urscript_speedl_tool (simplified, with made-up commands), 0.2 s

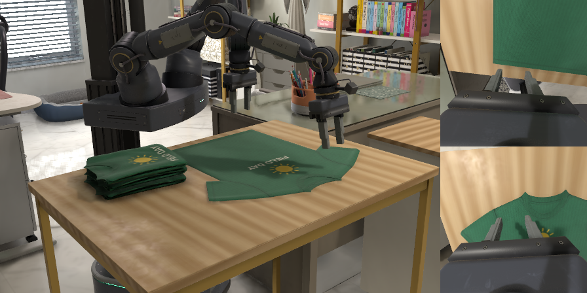R 291 447 1327, 12 98 -15, -78 0 -63, 49. L 55 434 1677, 0 100 0, -77 0 -64, 49. Base. Camera 531, -1 32 95, 100 3 0

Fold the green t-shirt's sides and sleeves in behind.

right: speedl(in_tool([0.024, 0.005, 0.077, -0.01, 0.02, 0.09]), a=5)
right: rq_move(146)
left: speedl(in_tool([0.010, 0.069, 0.102, 0.02, -0.03, 0.13]), a=5)
left: rq_move(146)
set_base([0.000, 0.000, 0.00])
